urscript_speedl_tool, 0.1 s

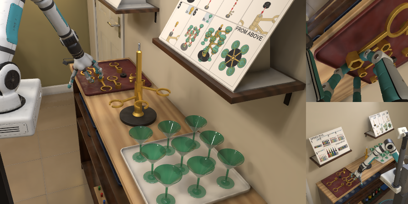R -294 658 1422, 32 91 27, 85 -40 35, 126, tips 0 -123 124, 21 -7 149, 26 36 146, -26 36 147, -20 -7 148. Base. Camera 1587, 2 49 87, 100 -4 0

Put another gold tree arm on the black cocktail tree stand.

speedl(in_tool([-0.061, 0.054, -0.064, -0.03, -0.13, 0.27]), a=5)
rq_move(52)
set_thumb([0.000, 0.000, 0.000])
set_index([0.000, 0.000, 0.000])
set_middle([0.000, 0.000, 0.000])
set_ring([0.000, 0.000, 0.000])
set_little([0.000, 0.000, 0.000])
set_base([0.000, 0.000, 0.00])
